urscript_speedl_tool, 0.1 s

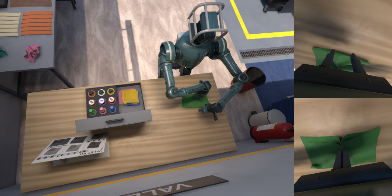R 588 1246 441, 3 99 -13, 97 0 23, 2. L 613 1213 311, -4 99 16, -99 -1 -17, 50. Base. Camera 1287, 9 94 32, 99 -10 0

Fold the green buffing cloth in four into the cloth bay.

speedl(in_tool([0.009, 0.002, 0.019, 0.00, 0.00, 0.00]), a=5) # right
rq_move(248) # right
speedl(in_tool([0.000, 0.000, 0.000, 0.00, 0.00, 0.00]), a=5) # left
rq_move(138) # left
set_base([0.000, 0.000, 0.00])
